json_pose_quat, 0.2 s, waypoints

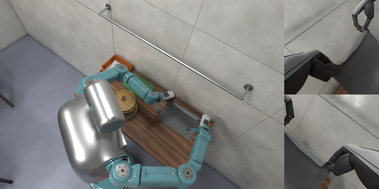R 674 -117 168, 27 30 -91, 78 49 39, 0, tips 16 44 122, 20 56 125, 4 52 124. L 565 100 168, 39 2 -92, -92 -4 -39, 0, tips 16 -45 121, 21 -55 124, 4 -53 123. Base. Camera 32 -374 1372, 26 43 -87, 90 -43 6
{"right": {"position": [0.674, -0.117, 0.168], "rotation": [0.047, 0.462, 0.862, 0.202], "gripper": 0.000, "thumb": [0.016, 0.044, 0.122], "index": [0.020, 0.056, 0.125], "middle": [0.004, 0.052, 0.124]}, "left": {"position": [0.565, 0.100, 0.168], "rotation": [0.146, -0.709, 0.677, -0.137], "gripper": 0.000, "thumb": [0.016, -0.045, 0.121], "index": [0.021, -0.055, 0.124], "middle": [0.004, -0.053, 0.123]}, "base": [0.000, 0.000, 0.000]}

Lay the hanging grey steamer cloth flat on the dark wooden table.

{"right": {"position": [0.688, -0.110, 0.150], "rotation": [0.051, 0.461, 0.861, 0.210], "thumb": [0.018, 0.056, 0.117], "index": [0.020, 0.043, 0.120], "middle": [0.004, 0.049, 0.122]}, "left": {"position": [0.578, 0.108, 0.150], "rotation": [0.147, -0.708, 0.676, -0.140], "thumb": [0.017, -0.054, 0.117], "index": [0.020, -0.046, 0.120], "middle": [0.004, -0.052, 0.123]}}
